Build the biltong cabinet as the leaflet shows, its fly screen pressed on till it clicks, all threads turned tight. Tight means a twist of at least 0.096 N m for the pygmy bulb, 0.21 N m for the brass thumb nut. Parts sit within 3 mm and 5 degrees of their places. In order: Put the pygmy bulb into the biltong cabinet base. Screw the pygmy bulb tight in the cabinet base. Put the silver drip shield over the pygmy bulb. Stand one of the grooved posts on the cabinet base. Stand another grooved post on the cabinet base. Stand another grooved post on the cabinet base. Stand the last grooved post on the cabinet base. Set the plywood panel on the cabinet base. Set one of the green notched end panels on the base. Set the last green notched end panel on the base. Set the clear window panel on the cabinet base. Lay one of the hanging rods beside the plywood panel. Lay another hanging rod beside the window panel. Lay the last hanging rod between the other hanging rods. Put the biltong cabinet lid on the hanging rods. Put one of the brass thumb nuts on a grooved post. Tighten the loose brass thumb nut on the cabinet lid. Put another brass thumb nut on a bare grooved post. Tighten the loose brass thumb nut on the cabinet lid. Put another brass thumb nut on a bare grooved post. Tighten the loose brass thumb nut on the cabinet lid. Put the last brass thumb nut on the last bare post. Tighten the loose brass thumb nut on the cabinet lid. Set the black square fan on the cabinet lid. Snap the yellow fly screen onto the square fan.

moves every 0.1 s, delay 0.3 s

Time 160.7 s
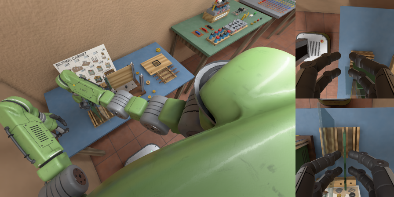C562 R407673335497600498419496441010t518487646i518514646m482513646r482488647e479607303 L393651288500600500439500579015t518515647i518484647m482485646r482515646e444607233

Rt500505500i500496500m500499500r500501500
Rt500505498i500492497m500491496r500509496
Rt500517490i500475486m500474485r500526484
Rt500527482i500462473m500460472r500539471
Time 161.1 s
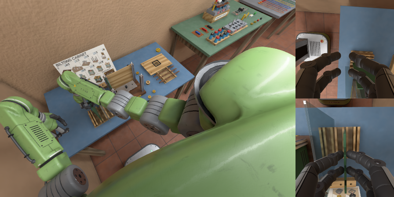C562 R407674335497600498419496441003t518492647i518510647m482510647r482492647e479607303 L393651288500600500439500579015t518515647i518484647m482485646r482515646e444607233

Rt500529479i500459468m500458467r500542466
Rm500459468r500541468
R501494499i500460469
R501487499t500528481
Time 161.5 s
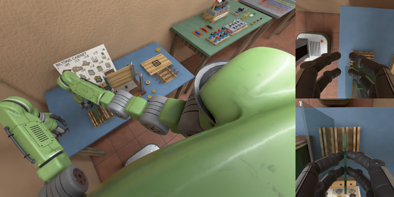C562 R407674335497600497419496441000t518495645i518508645m482508646r482494646e479607303 L393651288500600500439500579015t518515647i518484647m482485646r482515646e444607233

R502476500
R502467500
R501458500
R500453500
R499449500
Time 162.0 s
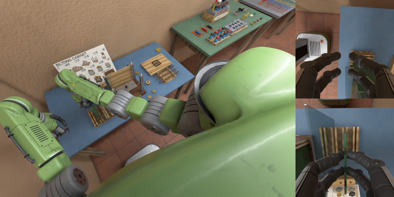C562 R407669335497600498419496441000t518495645i518508645m482508646r482494646e479607303 L393651288500600500439500579015t518515647i518484647m482485646r482515646e444607233

R498447501500500499500
R499447502
R500446503
R503447506500500499500
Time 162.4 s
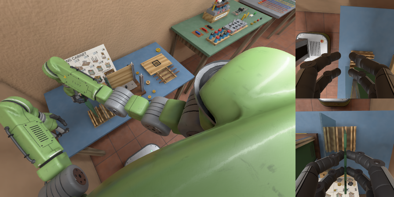C562 R407650335496600498419496441000t518495645i518508645m482508646r482494646e478601303 L393651288500600500439500579015t518515647i518484647m482485646r482515646e444607233

R507449509
R512455514
R518461518501500499500
R526469524
